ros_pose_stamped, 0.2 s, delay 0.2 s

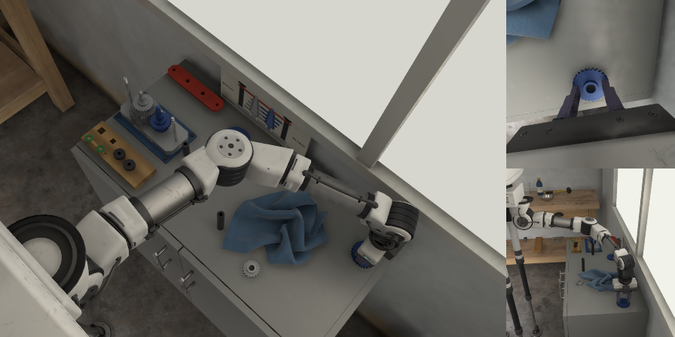R 751 -350 23, 0 -1 -100, 100 2 0, 40. Base. Camera 292 -294 1081, 37 25 -90, 67 -73 7
pose: {position: {x: 0.7510, y: -0.3495, z: 0.0231}, orientation: {x: 0.700, y: 0.714, z: -0.002, w: 0.003}}
gripper: {position: 0.0405}
base: {forward: 0.0000, left: 0.0000, turn_left: 0.000}

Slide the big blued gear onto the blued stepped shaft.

pose: {position: {x: 0.7513, y: -0.3491, z: 0.0219}, orientation: {x: 0.700, y: 0.714, z: -0.002, w: 0.004}}
gripper: {position: 0.0005}
